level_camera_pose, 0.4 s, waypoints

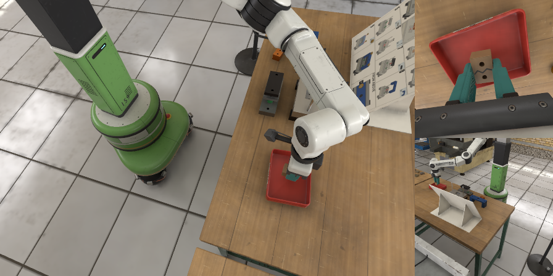R 187 667 252, 0 100 0, 36 0 93, 30. Base. Camera 1561, -7 87 48, 100 8 0
R547667313500600500536500593030 B500500500

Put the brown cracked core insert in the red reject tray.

R547678313501600500536500593052
